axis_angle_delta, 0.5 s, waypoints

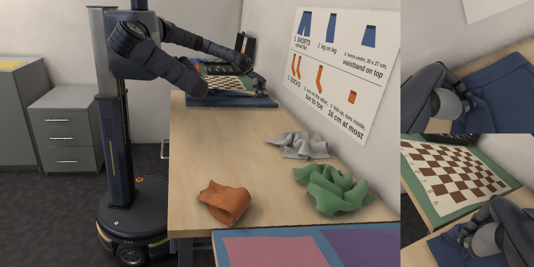R 253 313 167, -9 28 -96, 70 70 14, 0, tips 16 36 124, 17 50 125, 7 45 63, -10 43 56, -22 42 51. L 625 273 168, 6 -38 -92, -99 -17 0, 0, tips 16 -41 124, 17 -56 125, 6 -45 62, -10 -43 56, -22 -42 51. Base. Camera 437 -1190 624, -8 89 -45, 99 11 4

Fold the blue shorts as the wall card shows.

right position: 0.3 -1.2 2.3; rotation: 0.32 -0.07 0.94 2.3; thumb: 0.2 2.8 -1.3; index: 0.6 -2.9 -1.6; middle: 0.0 0.0 0.1; ring: 0.0 0.0 0.0; little: 0.1 -0.1 0.1
left position: 0.2 -0.9 1.5; rotation: -0.87 -0.04 -0.49 0.8; thumb: 0.3 -2.9 -1.4; index: 0.4 2.5 -1.2; middle: 0.0 0.0 0.0; ring: 0.0 0.0 0.0; little: 0.0 0.0 0.0
base: 0.0 0.0 0.0
